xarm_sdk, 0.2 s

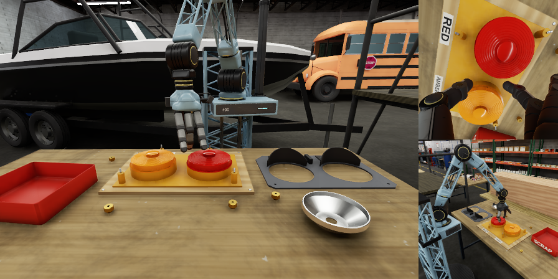R 554 -267 111, 2 1 -100, 99 16 3, 64, tips 0 -45 176, 30 124 157, 0 42 178, -30 124 157. Base. Camera 1264 -262 341, -95 10 -31, 11 99 -1
arm.set_servo_cartesian([554.3, -266.7, 110.5, 178.5, -0.2, 99.3])
arm.set_gripper_position(359)
arm.move_thumb(0.0, -45.2, 175.9)
arm.move_index(30.3, 124.5, 157.1)
arm.move_middle(0.0, 42.4, 178.0)
arm.move_ring(-30.3, 124.4, 157.1)
base.move(0.0, 0.0, 0.0)

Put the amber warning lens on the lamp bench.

arm.set_servo_cartesian([556.6, -322.3, 111.4, 178.6, 0.5, 100.8])
arm.set_gripper_position(355)
arm.move_thumb(0.0, -45.4, 176.1)
arm.move_index(30.3, 124.4, 157.2)
arm.move_middle(0.0, 42.3, 178.0)
arm.move_ring(-30.3, 123.8, 157.9)
base.move(-0.1, 0.0, 0.0)
